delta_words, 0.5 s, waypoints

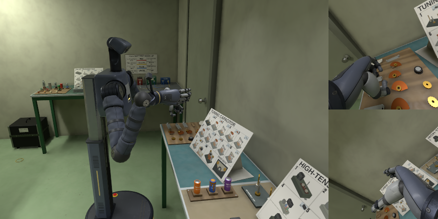R 67 256 1078, 33 4 94, 95 1 -33, 96, tips 15 -12 123, 21 106 124, 4 106 125, -13 107 122, -28 104 102. L 101 570 1565, 28 95 -14, -92 23 -31, 17, tips 17 -25 106, 17 -69 108, 6 -44 74, -9 -40 66, -21 -39 59. Base. Camera 711, 0 32 95, 100 0 0

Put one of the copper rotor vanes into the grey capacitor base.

R right 0 L left 62 down 97 near 4 tipnear 7 ccw 10 tipleft 13 open 1t500500500i500501500m500500500r500500500l500500500
